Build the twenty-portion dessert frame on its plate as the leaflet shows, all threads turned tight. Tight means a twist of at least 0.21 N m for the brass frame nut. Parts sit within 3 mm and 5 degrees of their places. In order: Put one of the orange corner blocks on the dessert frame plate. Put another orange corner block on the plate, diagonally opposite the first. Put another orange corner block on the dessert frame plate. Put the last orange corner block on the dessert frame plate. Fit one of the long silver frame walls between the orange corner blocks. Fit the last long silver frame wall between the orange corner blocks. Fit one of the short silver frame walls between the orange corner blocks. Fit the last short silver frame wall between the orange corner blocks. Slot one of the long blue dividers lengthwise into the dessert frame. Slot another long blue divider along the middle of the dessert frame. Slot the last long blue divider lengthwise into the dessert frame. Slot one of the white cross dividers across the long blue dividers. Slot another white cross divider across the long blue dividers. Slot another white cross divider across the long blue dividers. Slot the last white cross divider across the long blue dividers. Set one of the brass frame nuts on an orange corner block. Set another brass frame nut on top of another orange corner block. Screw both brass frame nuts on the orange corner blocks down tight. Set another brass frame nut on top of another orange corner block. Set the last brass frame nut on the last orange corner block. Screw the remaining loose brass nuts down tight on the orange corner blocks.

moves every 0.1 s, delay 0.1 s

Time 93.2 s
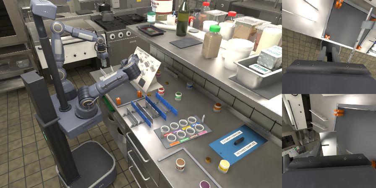C536 R455707616451571550550570450050e484647510 L420698621507599493570490429020e345610605

L514498484485500485500
L516497483483500483500
L517497482482500482500
L516497482483500483500
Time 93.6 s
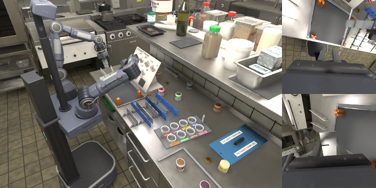C536 R455707616451571550550570450050e484647510 L428697614531590469563456436020e342611608

L514496484484500484500
L512496486486500486500
L509497489489500489500
L506498492493500493500
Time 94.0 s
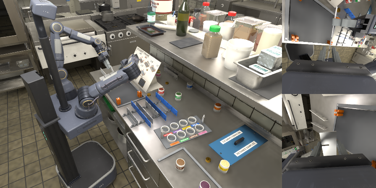C536 R455707616451571550550570450050e484647510 L433696608548574452552432447020e341614613

L502498496497500497500
L500499498
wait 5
L498500499
hold
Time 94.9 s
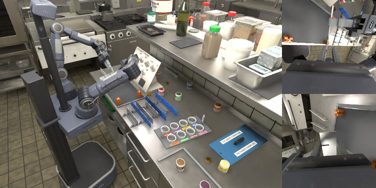C536 R455707616451571550550570450050e484647510 L434695607549571450550430449020e341614613

hold
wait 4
L501502500500501499500
L502505500501501499500
L503507499501501499500
